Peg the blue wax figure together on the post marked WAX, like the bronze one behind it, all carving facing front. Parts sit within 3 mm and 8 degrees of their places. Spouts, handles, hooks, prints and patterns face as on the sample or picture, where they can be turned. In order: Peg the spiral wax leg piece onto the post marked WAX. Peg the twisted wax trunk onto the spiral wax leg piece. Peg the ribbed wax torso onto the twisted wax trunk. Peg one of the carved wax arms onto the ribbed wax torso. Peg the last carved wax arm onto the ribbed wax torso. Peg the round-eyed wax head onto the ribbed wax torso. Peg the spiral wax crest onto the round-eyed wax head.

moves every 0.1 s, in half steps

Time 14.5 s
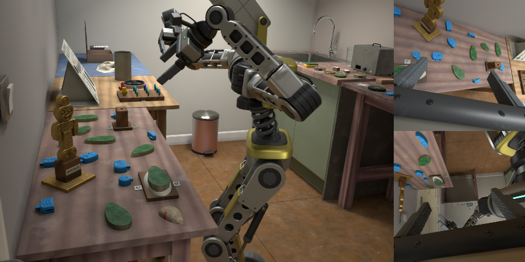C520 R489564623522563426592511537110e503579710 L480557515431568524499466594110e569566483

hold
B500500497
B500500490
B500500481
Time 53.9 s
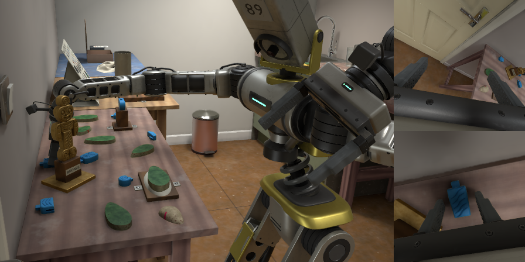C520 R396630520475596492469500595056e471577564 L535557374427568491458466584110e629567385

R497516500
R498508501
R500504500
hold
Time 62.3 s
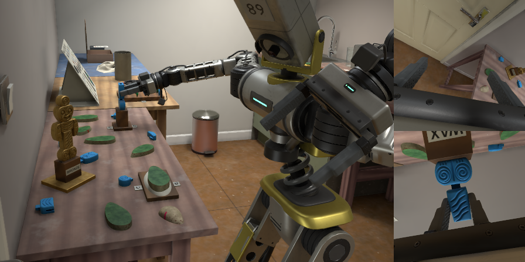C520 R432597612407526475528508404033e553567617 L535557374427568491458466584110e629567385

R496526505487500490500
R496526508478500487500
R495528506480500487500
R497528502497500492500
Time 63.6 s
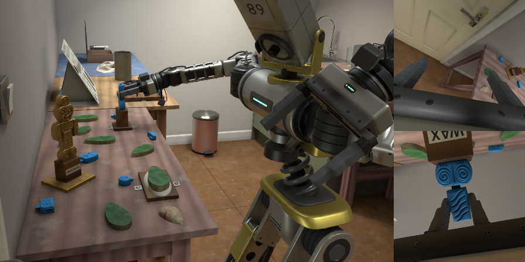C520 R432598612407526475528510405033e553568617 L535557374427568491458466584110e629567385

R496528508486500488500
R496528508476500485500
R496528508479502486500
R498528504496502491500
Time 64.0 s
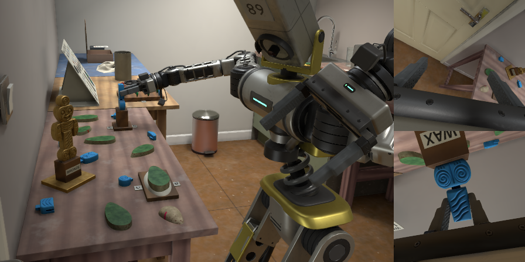C520 R432598613408526471528495404033e551567617 L535557374427568491458466584110e629567385

R497528500515500496500
R499528498527500499500
R499528498527500499500
R498528504508500494500
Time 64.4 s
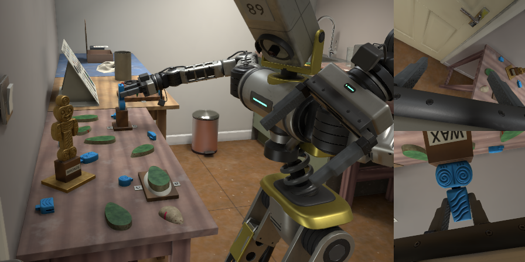C520 R432598612407527475528510405033e552568617 L535557374427568491458466584110e629567385

R498528507487500490500
R496528508478500487500
R496528508478500487500
R498528504496500491500
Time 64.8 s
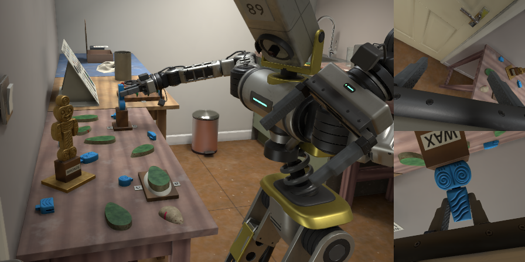C520 R432599613408526471529494404033e551568617 L535557374427568491458466584110e629567385

R498528501515502496500
R499528498524502499500
R500528500522500499500
R498528504501500494500
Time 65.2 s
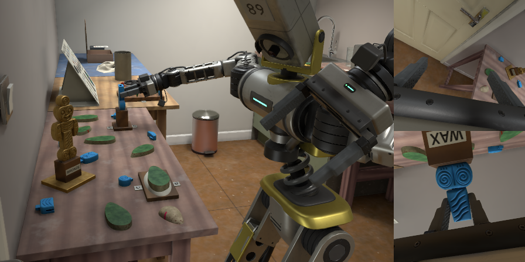C520 R432599612407526475528508404033e552568617 L535557374427568491458466584110e629567385

R498528507483500488500
R496528505492500489500
R498528501509500496500
R498528501509502496500
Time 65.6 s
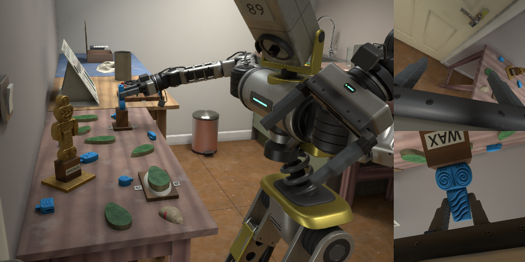C520 R432599612407526473528504404033e552568617 L535557374427568491458466584110e629567385

R498528504500500493500
hold
hold
hold
R498528504498502491500
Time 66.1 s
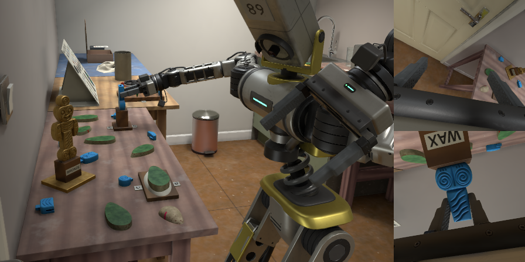C520 R432599612407526473529502404033e552568617 L535557374427568491458466584110e629567385

R498528504496502491500
R498528504501500492500
R498528501509500496500
R500528503506500495500
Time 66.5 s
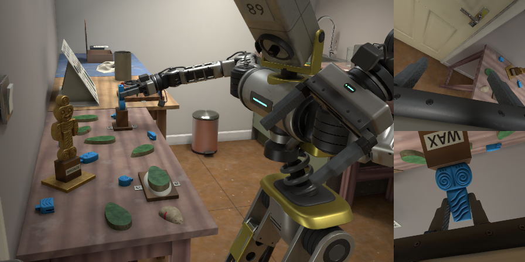C520 R432599612407526473528503404033e552568617 L535557374427568491458466584110e629567385

R498528504500500493500
R500522503
R500516503499500496500
R501510502500500497500
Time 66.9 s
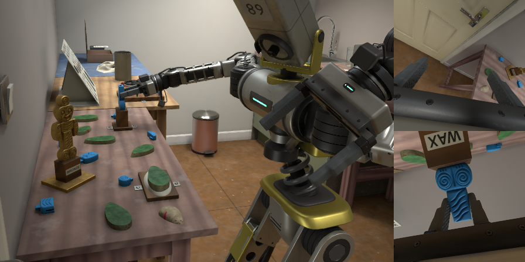C520 R432599612407526473528502404033e552569617 L535557374427568491458466584110e629567385

R500504500500500500500
R500502500
hold
hold
R500502500500500500514
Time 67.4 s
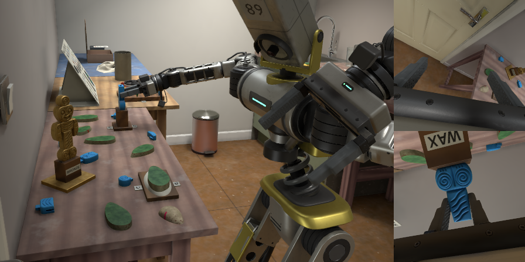C520 R432599612407526473528502404033e553569617 L535557374427568491458466584110e629567384

hold
hold
hold
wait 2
R512496503
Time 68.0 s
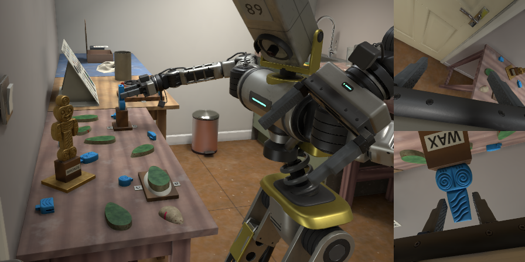C520 R432599613407526473528502404047e553569617 L535557374427568491458466584110e629567385

R525494506
R537490509500502500500
R542490506499504498500
R543494480496508498500
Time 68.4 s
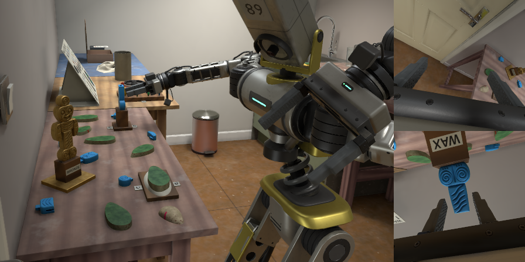C520 R439598614407526474527501404047e559567615 L535557374427568491458466584110e629567385

R538502451494512499500
R525510423494512499500
R510516410493512498505
R492524403495510496500
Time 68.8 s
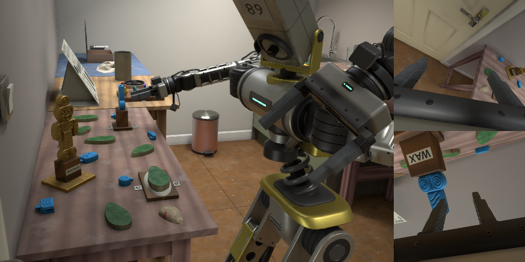C520 R444599602405526481519498402047e566566613 L535557374427568491457466584110e629567385

R479528403495508496506
R469528406496508495500
R466528408496506495504
R467530407495506494500
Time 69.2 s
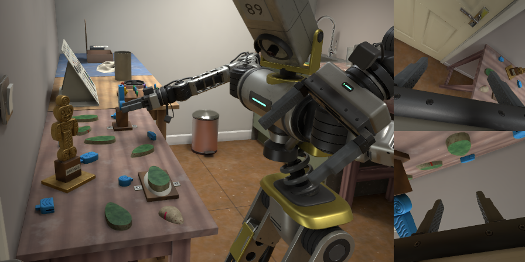C520 R439605579405528486512493401060e553568617 L535557374427568491458466584110e629567385

R469530406497504492504e399518506
R470528405498504494500
R473526405498504494503
R479524403500502493500
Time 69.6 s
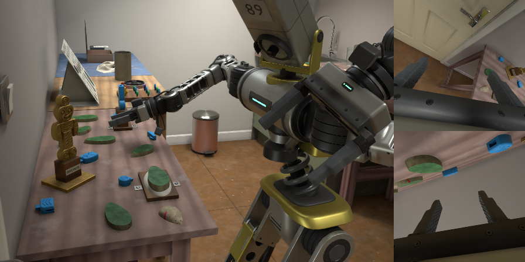C520 R433610562406532488509491401067e530571617 L535557374427568491457466584110e629567384

R484524402498500491500
R490522400498500491500
R494518399500500490500
R500516394503498490500e390498438
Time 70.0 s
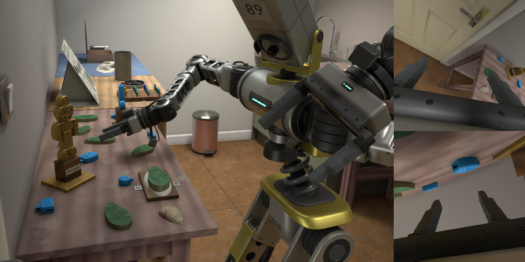C520 R430616538408539488508490401067e505571608 L535557374427568491457466584110e629567384

R505514394503496490500e397496427
R509510393502494489500e408494422
R514510392502494489500e415496411
R517508390502494489500
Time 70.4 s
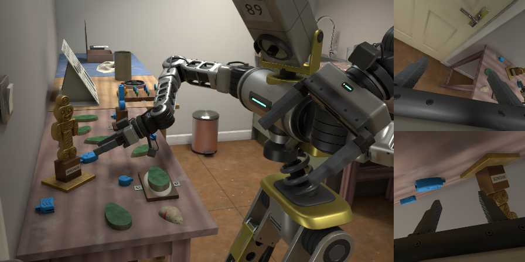C520 R431618518412545486510490401067e485570591 L535557374427568491457466584110e629567384

R521508389503492488500
R520508394505492486500
R518508398505490486500
R512508406505488486500
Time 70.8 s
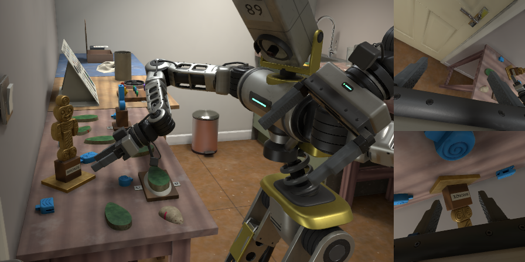C520 R436620492418554483516492402067e473570571 L535557374427568491457466584110e629567384

R504506412508488487500
R483506415508488487500e480488427
R462504413506488485500e486482432
R442504416508486484500
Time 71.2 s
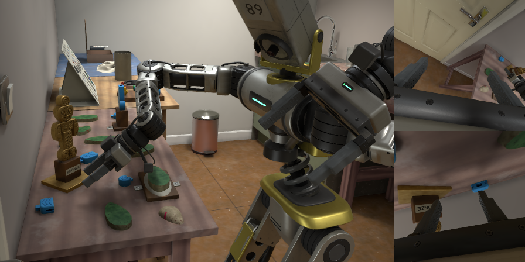C520 R434621476424562480522495403067e468568555 L535557374427568491457466584110e629566385

R431502422510484483500
R436504438510484483500
R450504457509484486500
R470504477507486490500
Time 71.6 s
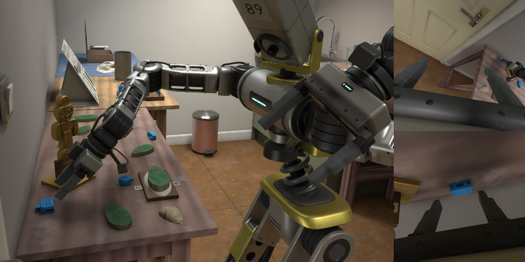C520 R421622461435573477532499405067e467567542 L535557374427568491457466584110e629566385

R488502491504490492500
R497502500502496496500
hold
hold
hold
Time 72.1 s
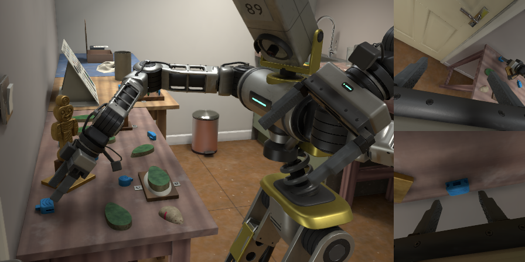C520 R419623459440576476538500407067e467567541 L535557374427568491458466584110e629566385

hold
hold
R500502503
hold
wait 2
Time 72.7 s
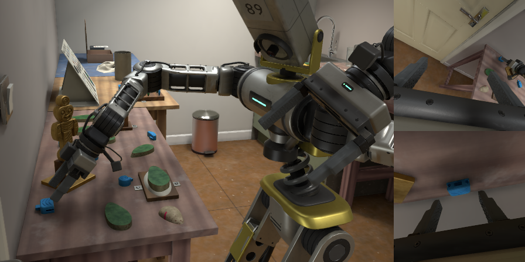C520 R419623459440576476537500407067e467567541 L535557374427568491458466584110e629566385

R495514496
R491526494
R491534494
R491530494
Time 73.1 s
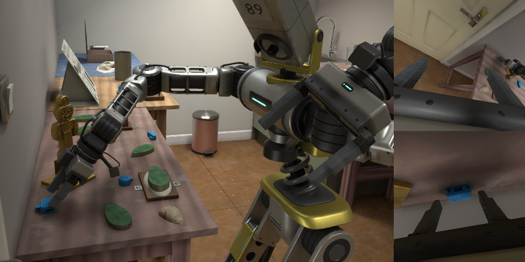C520 R417627458440576476537500407067e467569540 L535557374427568491458466584110e629566385

R494524495
R495516496
hold
hold
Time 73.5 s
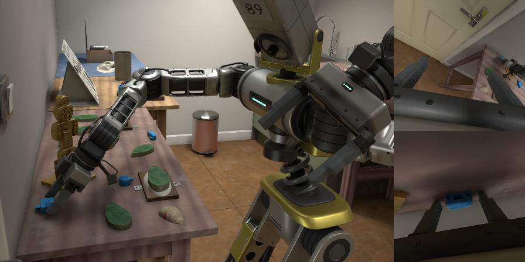C520 R416631457440576476537500407067e468572538 L535557374427568491458466584110e629566385

R500500500
R500500500500502500460
R498500501500502500460
R500500500500500500460
